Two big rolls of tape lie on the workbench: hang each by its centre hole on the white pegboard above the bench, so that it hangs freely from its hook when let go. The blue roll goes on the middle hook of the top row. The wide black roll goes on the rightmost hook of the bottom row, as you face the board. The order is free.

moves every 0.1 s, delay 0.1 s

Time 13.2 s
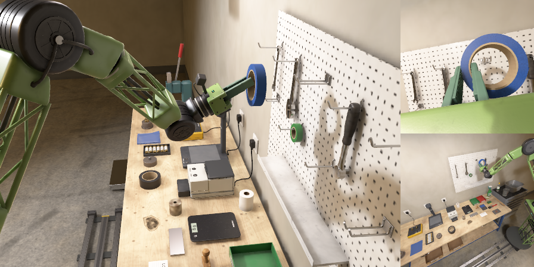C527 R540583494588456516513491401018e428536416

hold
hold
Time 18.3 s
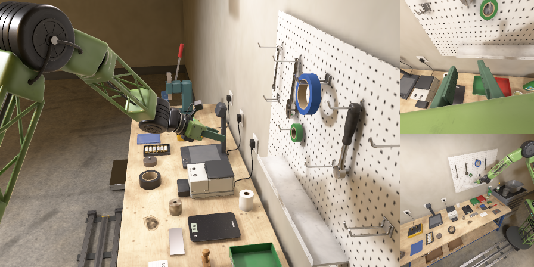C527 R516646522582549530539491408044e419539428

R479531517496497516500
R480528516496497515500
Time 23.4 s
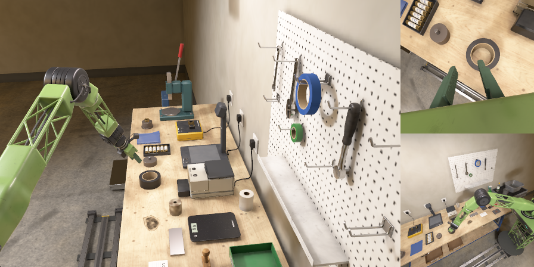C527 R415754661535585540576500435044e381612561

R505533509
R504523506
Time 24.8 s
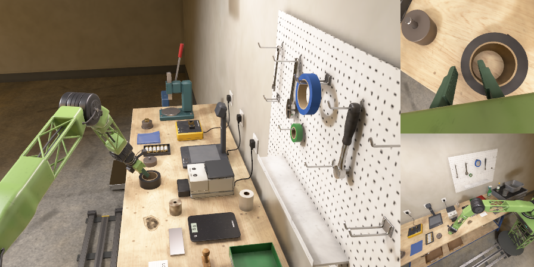C527 R422779668535585540575500434044e386637568

hold
hold
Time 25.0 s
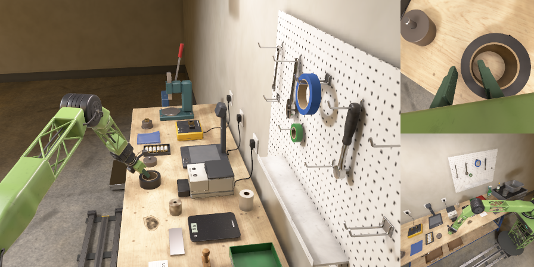C527 R422779668535585540575500434044e386638569

R500500499500500501460
R500500500500500501460
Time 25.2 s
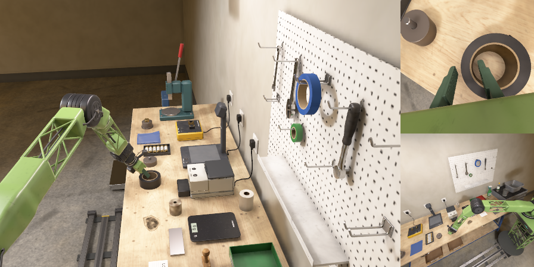C527 R422779668535585540575500434044e386638569

R500500500500500500460
R499500500500500500467
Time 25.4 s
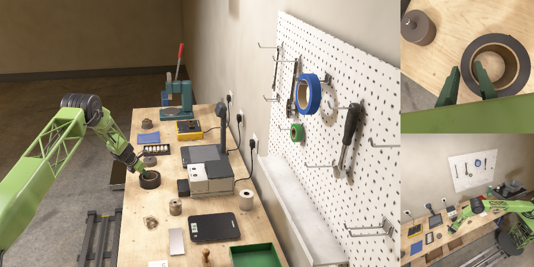C527 R422779668535585540575500434026e386638569

hold
hold
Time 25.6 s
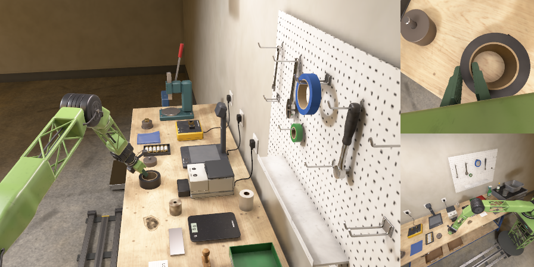C527 R422779668535585540575500434021e386638569

hold
hold
R501486499
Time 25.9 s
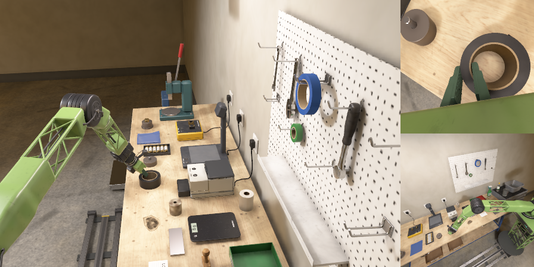C527 R422779668535585540575500434021e386638569

R501471498
R502456495502500498500
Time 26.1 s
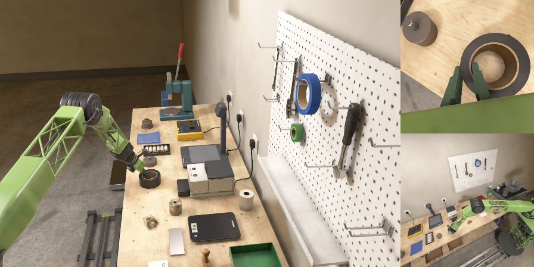C527 R422776668534585540575501434021e386637568

R502452492503501496500
R503454491505501495500
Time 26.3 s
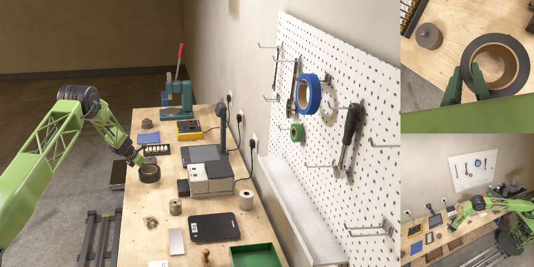C527 R423766667536583542575501434021e386629566

R504460491506501495500
R505464490506502494500
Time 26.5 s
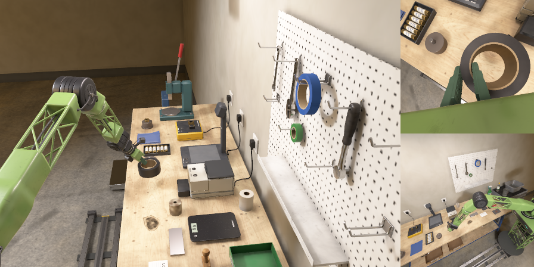C527 R423756665539580545575501434021e385620563

R506463488506502493500
R505460486507502493500
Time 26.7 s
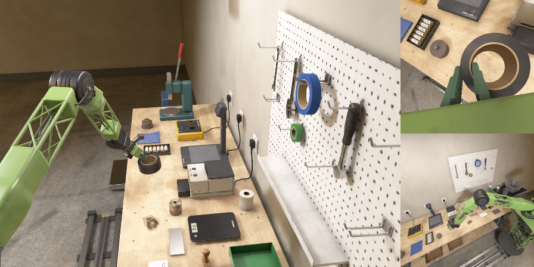C527 R425749663543576548574501432021e384613560

R507457483509502492500
R508454480510503491500
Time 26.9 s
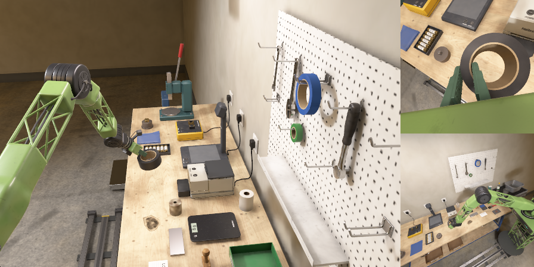C527 R426740660548571552573501432021e383606557

R509451477511503490500
R510449474512503489500
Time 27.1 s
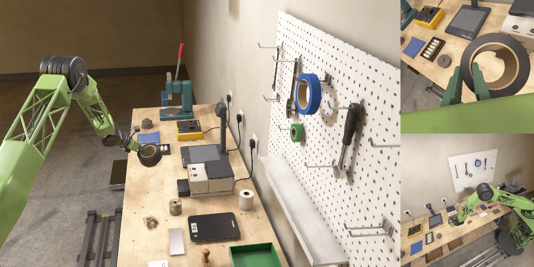C527 R428730655553563556572502430021e382598553

R510450473512504489500
R510452472512504488500
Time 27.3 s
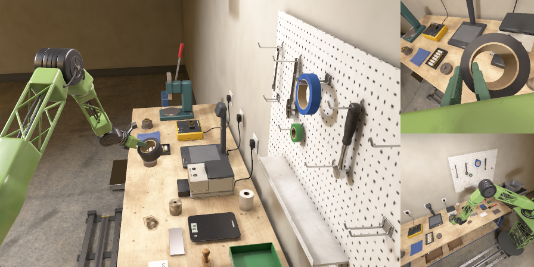C527 R430718649559553561570503429021e381590549

R510453470513504488500
R511453468513503488500
